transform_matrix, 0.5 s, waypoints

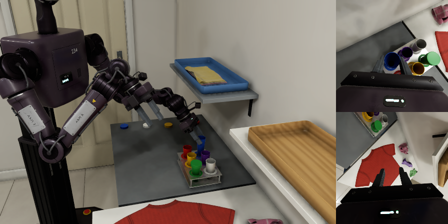R 539 -75 367, 59 2 -81, 81 3 59, 40. L 622 246 131, 63 -1 -78, -1 -100 0, 41. Base. Camera 917 -860 797, -35 84 -42, 92 38 -1
right matrix: -0.034 0.806 0.590 0.539 0.999 0.028 0.020 -0.075 0.000 0.591 -0.807 0.367; gripper: 0.040
left matrix: 0.780 -0.007 0.625 0.622 -0.004 -1.000 -0.007 0.246 0.625 0.002 -0.780 0.131; gripper: 0.041
base: 0.000 0.000 0.000

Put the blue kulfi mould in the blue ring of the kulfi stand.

right matrix: -0.034 0.806 0.591 0.539 0.999 0.027 0.021 -0.075 0.001 0.591 -0.807 0.367
left matrix: 0.780 -0.007 0.626 0.622 -0.003 -1.000 -0.006 0.247 0.626 0.003 -0.780 0.100; gripper: 0.039
